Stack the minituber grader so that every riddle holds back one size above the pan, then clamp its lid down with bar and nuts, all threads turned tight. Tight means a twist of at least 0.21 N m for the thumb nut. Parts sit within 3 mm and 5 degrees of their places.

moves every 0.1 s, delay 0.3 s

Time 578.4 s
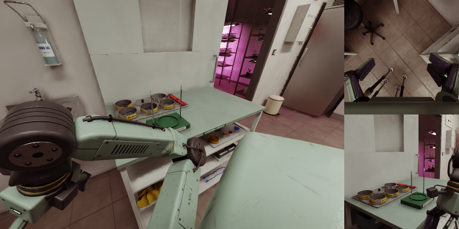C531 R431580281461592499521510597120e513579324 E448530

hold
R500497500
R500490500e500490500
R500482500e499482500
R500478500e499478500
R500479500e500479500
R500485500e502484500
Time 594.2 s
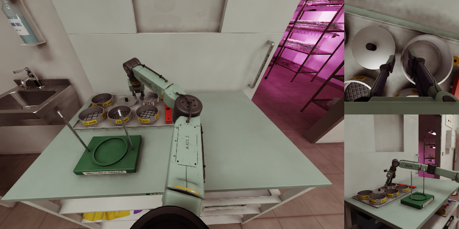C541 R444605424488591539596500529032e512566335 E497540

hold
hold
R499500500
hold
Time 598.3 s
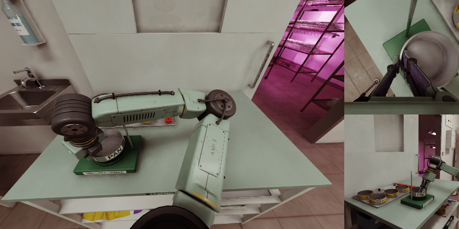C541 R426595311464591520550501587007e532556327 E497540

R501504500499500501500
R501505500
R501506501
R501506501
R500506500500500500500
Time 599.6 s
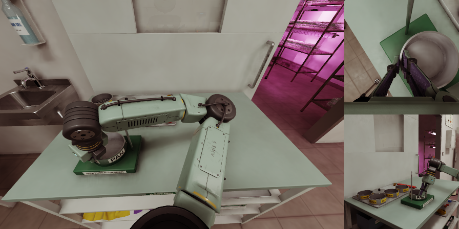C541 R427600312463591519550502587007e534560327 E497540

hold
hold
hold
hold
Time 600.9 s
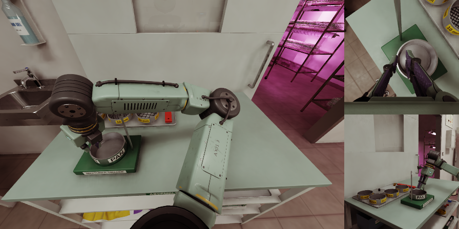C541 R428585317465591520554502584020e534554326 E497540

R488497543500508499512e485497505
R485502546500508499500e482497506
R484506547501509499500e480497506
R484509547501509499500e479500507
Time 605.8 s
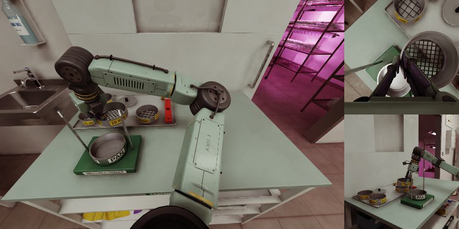C541 R423579341471593524563500578008e527550327 E497540

R503513462499493500500e503505501
R502516470500494500500e500506502
R500515480500495500500e499506502
R500512489
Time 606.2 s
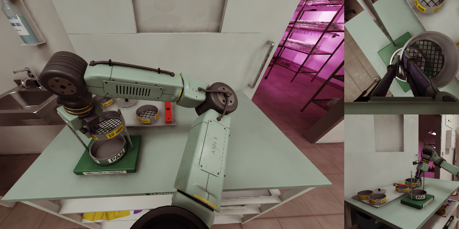C541 R427579321468593519552500586008e531550326 E497540

R500507496
R500504499
hold
hold
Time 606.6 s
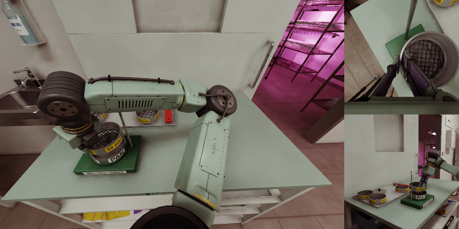C541 R427586312466593517546500589008e531552326 E497540

hold
R500500500
R500502500500500500500
R500504500499500501500
R501505500
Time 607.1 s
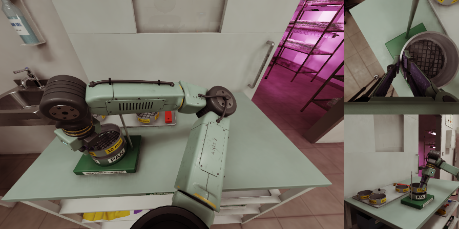C541 R427587311466593517546500589008e531553327 E497540

R501505500
R500505499500500500500
R500506499
R500506500
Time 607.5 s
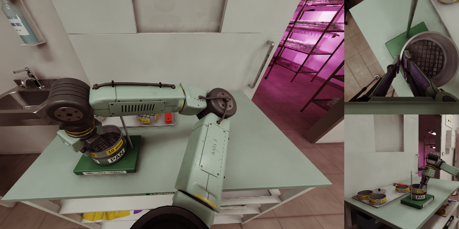C541 R427589311466593516546502589008e532555327 E497540

R500504501
R500502500
hold
R500500500
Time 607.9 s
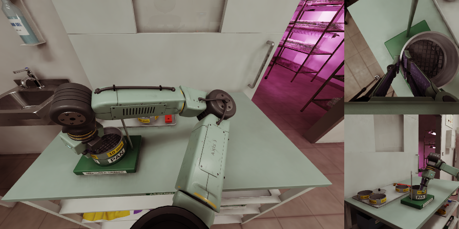C541 R427591311465593515546502589008e532556327 E497540

hold
hold
R500500500500499500513
hold
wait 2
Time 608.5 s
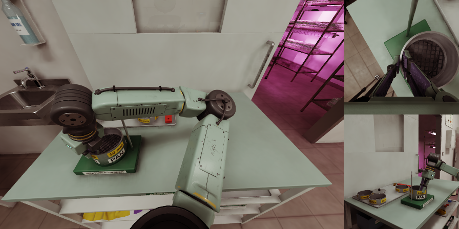C541 R427592311466593515546502589008e532556327 E497540

hold
hold
R500497500
R500490500
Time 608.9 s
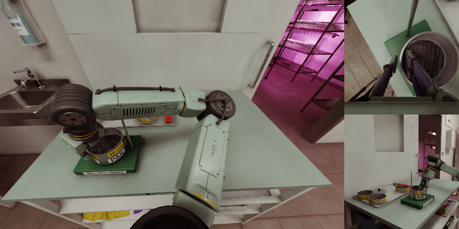C541 R427592311466593515545502589021e532557327 E497540

R500482503500501500500e500491498
R500474507e499487497
R498473516500501500500e498489498
R496480527500502500500e496493499
R493488536501504500500e496497501
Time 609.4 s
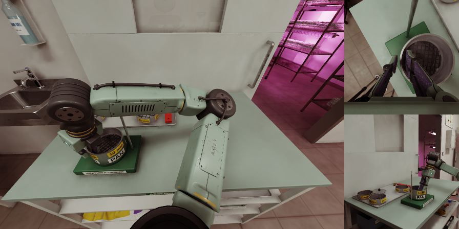C541 R427588312465593515546502589021e532555327 E497540

R491492540501504501500e493499502
R488495540501504501500e490499503
R484498539501505500500e486498505
R479500538501505500512e480497506
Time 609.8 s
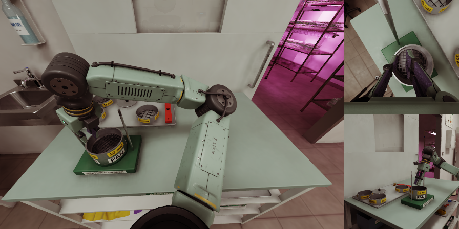C541 R425579323466593516549502587021e530551327 E497540

R475502538502504501500e477499507
R471505539502505501500e473499507
R467507537502506501500
R463508536502506501500
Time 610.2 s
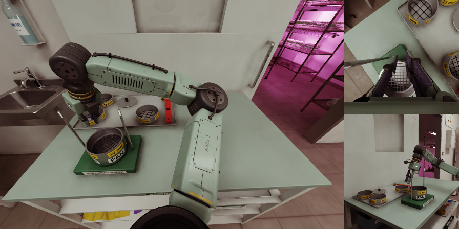C541 R419577339467592519554502584021e524551329 E497540

R461509535502506501500
R460511533502506501500
R460511531502506501500e458503502
R462510529502505502500e462500499
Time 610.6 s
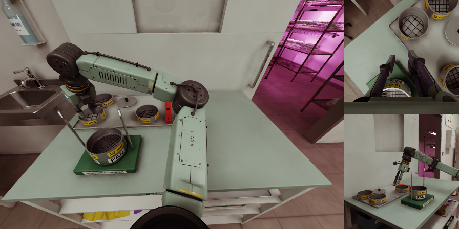C541 R405580356468592523560501580033e510551332 E497540

R465509526503505502500e464503498
R471508521503504501500e468505498
R480506513502503501500e478503498
R489503508
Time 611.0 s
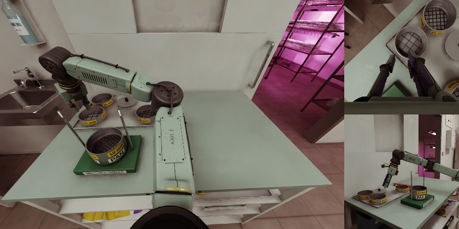C541 R388584370469591526567501575033e492552333 E497540

R496501503
hold
hold
B504500500
